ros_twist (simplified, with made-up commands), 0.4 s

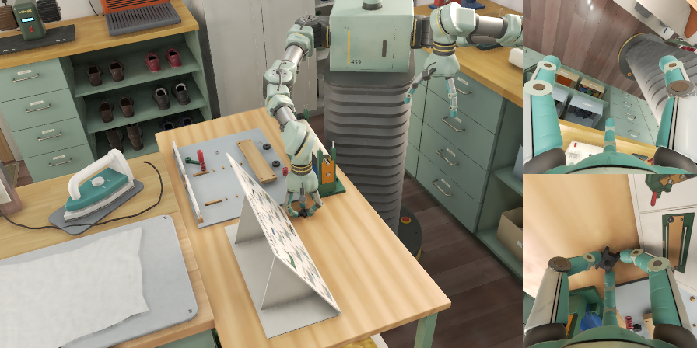R 660 -150 915, -1 -1 -100, -32 -95 1, 33, tips 0 -23 146, 22 13 147, -22 13 147. L 400 211 1154, 0 0 -100, 0 -100 0, 142, tips 0 82 147, 71 -41 147, -71 -41 147. Base. Camera 1751 65 1875, -77 -23 -59, -23 97 -9

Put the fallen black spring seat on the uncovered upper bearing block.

right_twist: {linear: {x: 0.002, y: 0.000, z: 0.048}, angular: {x: 0.00, y: 0.00, z: -0.02}}
right_gripper: {position: 0.018}
right_thumb: {thumb_x: 0.000, thumb_y: 0.000, thumb_z: 0.000}
right_index: {index_x: 0.000, index_y: 0.000, index_z: 0.000}
right_middle: {middle_x: 0.000, middle_y: 0.000, middle_z: 0.000}
left_twist: {linear: {x: 0.000, y: 0.000, z: 0.000}, angular: {x: 0.00, y: 0.00, z: 0.00}}
left_gripper: {position: 0.142}
left_thumb: {thumb_x: 0.000, thumb_y: 0.000, thumb_z: 0.000}
left_index: {index_x: 0.000, index_y: 0.000, index_z: 0.000}
left_middle: {middle_x: 0.000, middle_y: 0.000, middle_z: 0.000}
cmd_vel: {linear: {x: 0.000, y: 0.000}, angular: {z: 0.000}}
